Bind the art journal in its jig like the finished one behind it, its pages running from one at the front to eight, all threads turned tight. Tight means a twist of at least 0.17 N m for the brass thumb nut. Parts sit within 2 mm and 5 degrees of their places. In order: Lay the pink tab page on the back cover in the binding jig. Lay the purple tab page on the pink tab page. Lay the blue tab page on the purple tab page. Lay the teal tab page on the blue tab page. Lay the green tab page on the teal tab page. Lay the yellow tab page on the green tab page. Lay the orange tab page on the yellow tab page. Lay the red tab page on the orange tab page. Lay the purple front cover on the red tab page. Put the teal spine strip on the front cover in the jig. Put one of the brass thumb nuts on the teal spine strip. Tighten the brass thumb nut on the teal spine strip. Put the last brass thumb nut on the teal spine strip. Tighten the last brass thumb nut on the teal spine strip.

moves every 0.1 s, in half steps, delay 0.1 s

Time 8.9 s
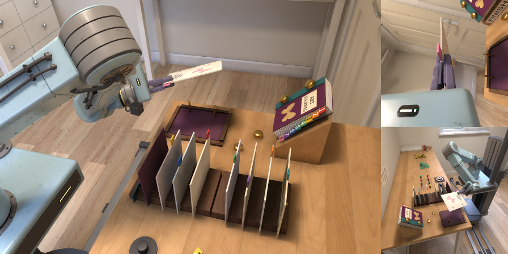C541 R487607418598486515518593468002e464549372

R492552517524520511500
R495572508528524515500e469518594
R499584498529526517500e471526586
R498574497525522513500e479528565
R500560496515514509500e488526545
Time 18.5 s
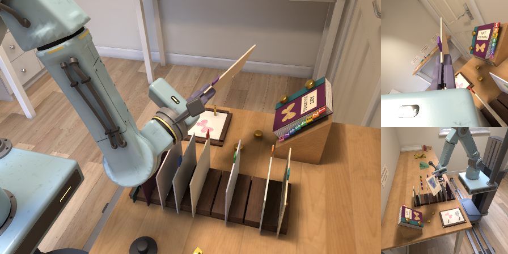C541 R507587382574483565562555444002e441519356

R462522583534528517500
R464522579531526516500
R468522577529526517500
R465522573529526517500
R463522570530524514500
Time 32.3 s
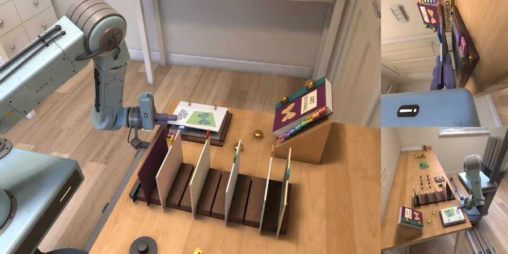C541 R487641420599502486496599489002e453563407

Re508510495
hold
hold
hold
R500500500500500500512
hold
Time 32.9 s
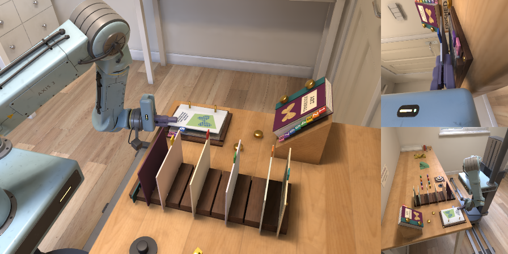C541 R487642420599503485495599488002e454564406

hold
hold
R497500499
R485500502
R472500504
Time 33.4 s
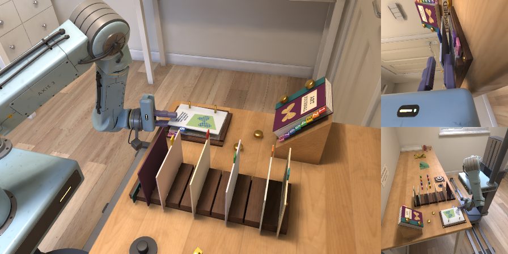C541 R486642420599503485495599488018e453564407

R458496508496496498500
R453484508492494495500
R466446509486488492500
R487406506479482489500
R498382504476478489500
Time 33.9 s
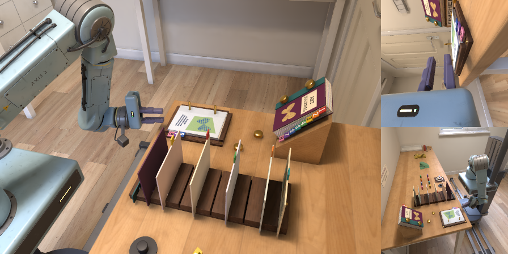C541 R477634422600497493501598479018e442553412

R502376503475478487500
R510376494474478485500
R520382483474476485500
R535406466475478487500
R550434452478480488500e515450387
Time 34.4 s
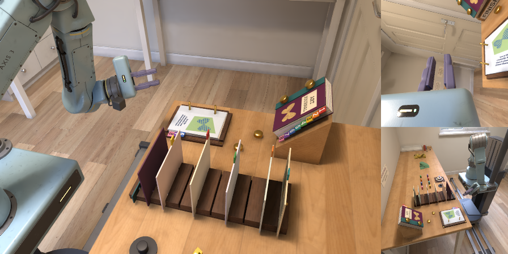C541 R480601420598487517519589459018e439528388

R557456444481482488500e515462399
R559474433481482488500e513476412
R560488423479480489500
R557494410479480489500
R547496405479478489500
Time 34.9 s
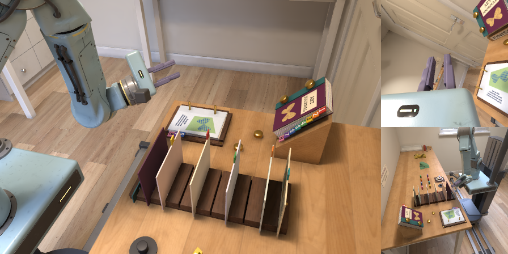C541 R495592402592482536536577447018e443522364

R544498400476478489500
R542498401475478487500
R546498400475476487500
R555498400475476487500
R560498399474476488500
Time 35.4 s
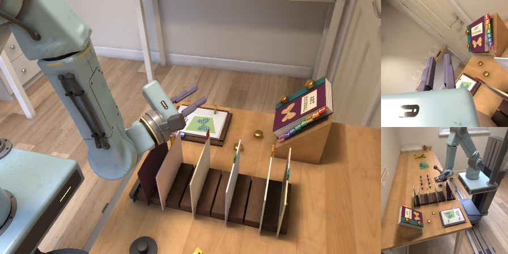C541 R508591374579483558556559442018e446522348

R561500401474476488500
R560500399474476485500
R562500398474476485500
R563500400474478488500
R561500401474478488500
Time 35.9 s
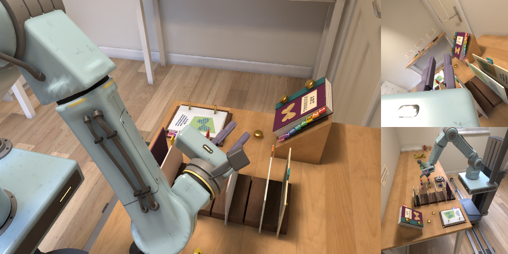C541 R525591346562491578575536445018e454532333

R557516406475478487500
R550542417477478486500
R540572440475478487500
R523602469475478487500
R511612503475478487500
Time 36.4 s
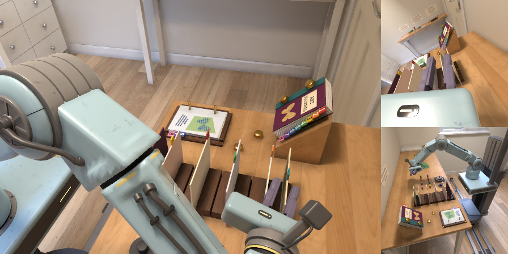C541 R538604324543505590589515457018e466556318

R509600530477480486500
R511572548482484490500
R513540555488490496500
R510514550493496497500
R504506540
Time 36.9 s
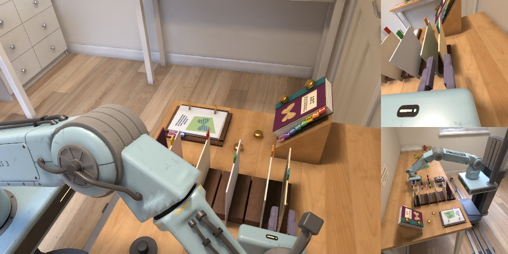C541 R541624334529517594595501470018e472567326

R500504526
hold
R500500504
hold
hold
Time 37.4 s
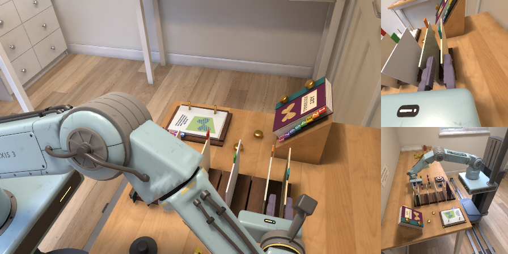C541 R541624339530518594595500470018e473566329

hold
R500500500500500500482
hold
hold
hold
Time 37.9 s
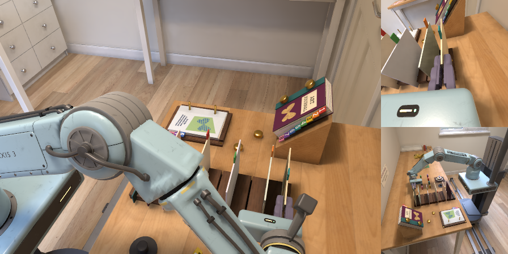C541 R541624339530518594595500470003e473566329

hold
hold
R500498500
R500486500
R500472500
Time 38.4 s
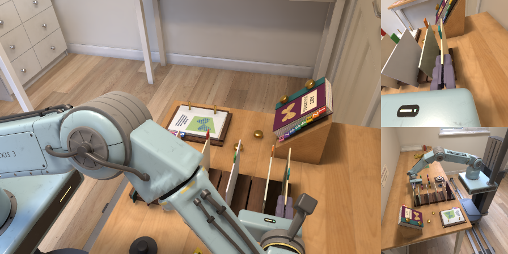C541 R541623339530518594595500470002e472566329

R500452500
R500436500
R499412498e479446508
R497394499
R499380503504502502500
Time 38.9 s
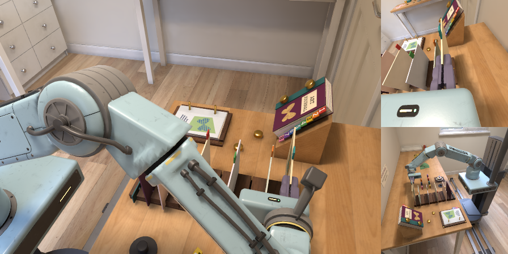C541 R541603339530518594595500470002e467553330

R499378503509506504500
R488392522520516509500
R472414546531526516500
R460454568534528517500
R452496575531526516500
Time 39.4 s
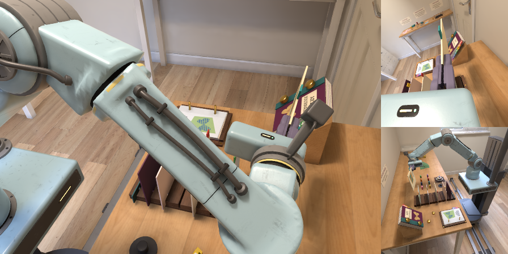C541 R536578348545502589588517455002e454532337

R446516583532526518500e462456557
R441520591535528518500
R439522595535528518500
R439522592535528518500
R438522593535530518500
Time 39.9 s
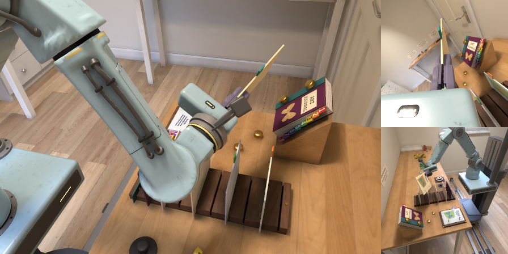C541 R520583372568485572568547445002e444521351

R439522592535528518500
R442524585535528518500
R447522578531526516500
R449520577530524514500
R452518575530524514500
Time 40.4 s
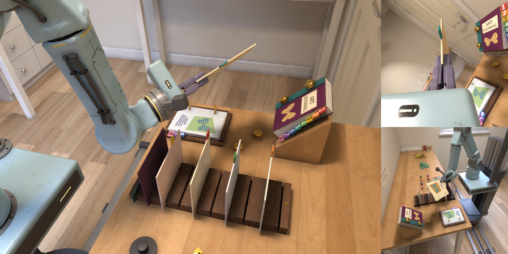C541 R506588394585480548547571448002e441520359

R453520572528524515500e502514560
R455524568527524514500
R453534565528526515500
R454544562528526515500
R461566550531526516500
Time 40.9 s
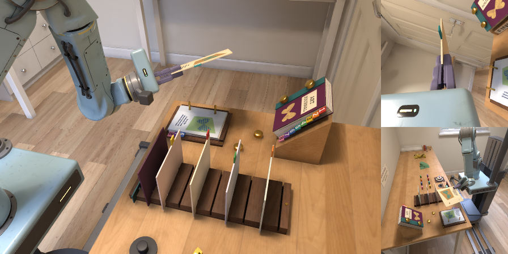C541 R491597415597484519523590463002e443527380

R473596536532528518500
R484614517533530519500
R492614503532530518500
R499600494528524515500e519572549
R501580494521518511500e521558530
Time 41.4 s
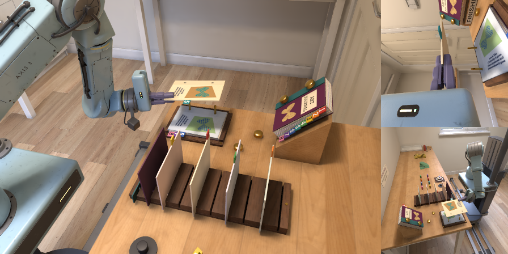C541 R487625419600498491501599489002e448548402

R500558496511510507500e513544520
R498540501e508532516
R500522500
hold
hold
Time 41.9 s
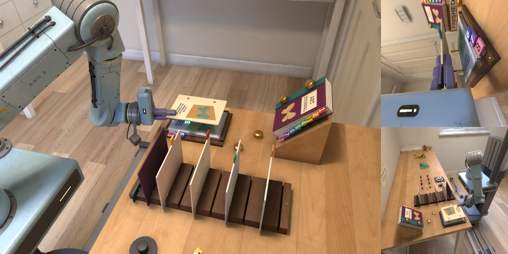C541 R487635419599501487498600494002e450556406

R502502499500502500500
R503506501497504499500
R501510502
R500514500
R500518500
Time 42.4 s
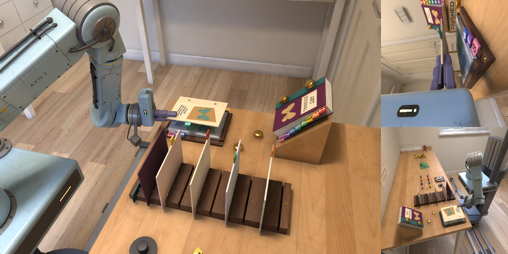C541 R487637419599501485498600493002e450558408

R500522500
R500518500497502502500
R500512500495502503500
R500508500492500503500
R500508500492500503500
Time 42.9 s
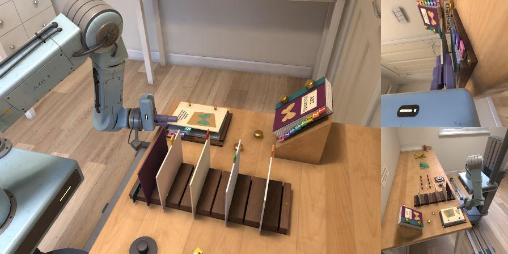C541 R487641419599502485497599489002e450561409

hold
R500502500
hold
hold
R500500500500500500512
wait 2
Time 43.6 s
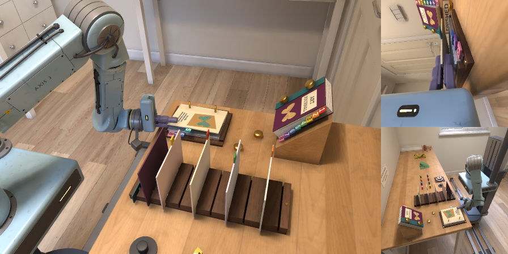C541 R487642419599502484496599487014e451562409

hold
R494500501
R479500504e490500511
R464496506497498499500
R453494508494496499500
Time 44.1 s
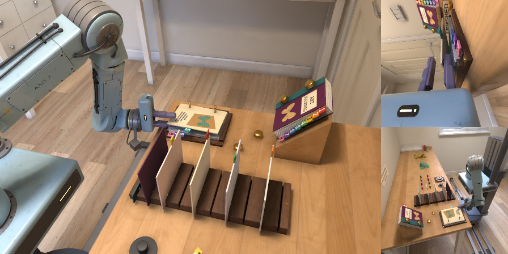C541 R484642420599502485496599487018e448562412

R459470509490490495500
R476428508482484490500e468446498
R493396504475478487500e479420466
R500382504473476486500e484408444
R506374501472474485500e491402421
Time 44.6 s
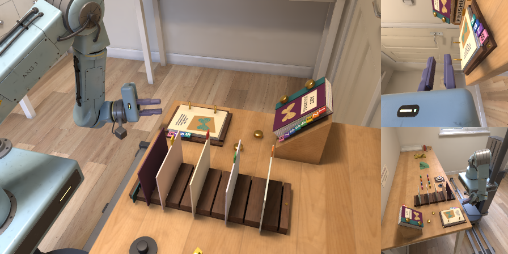C541 R477624422600493500507596471018e440545408

R514376492472474485500e499404397
R526396477474476485500e506420385
R539422464477478486500e511442389
R548444456478480488500
R553462446479480489500
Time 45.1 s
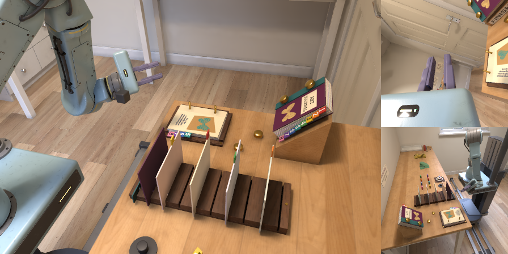C541 R483597416596483525527584453018e441525380

R558480431479480489500
R555492419479480489500
R546496403476478489500
R532496393475478487500
R517496388475476487500
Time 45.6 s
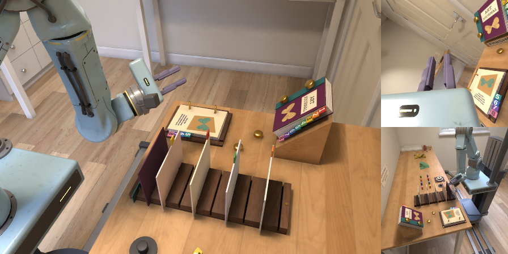C541 R497592394587481546545569443018e443521360

R509496386473474486500
R511496385473474486500
R519498387472472485500
R530500389470472486500
R538500391470474486500
